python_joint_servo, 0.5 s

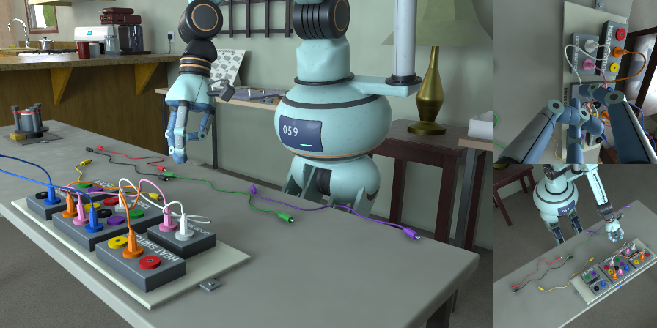R joints -7 32 113 34 10 0, 509 95 854, 31 15 -94, 87 -44 21, 24, tips 0 29 102, 13 8 146, -13 8 147. Torso joints 271. Base. Camera 977 730 1068, -67 -68 -28, -71 70 -1
arm.servo_j([-0.121, 0.555, 1.964, 0.585, 0.180, -0.007])
arm.gripper.move(0.024)
arm.move_thumb(0.000, 0.029, 0.102)
arm.move_index(0.013, 0.008, 0.146)
arm.move_middle(-0.013, 0.008, 0.147)
torso.move(0.271)
base.move(0.000, 0.000, 0.000)

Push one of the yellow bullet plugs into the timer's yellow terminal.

arm.servo_j([0.056, 0.575, 1.935, 0.626, 0.460, 0.106])
arm.gripper.move(0.023)
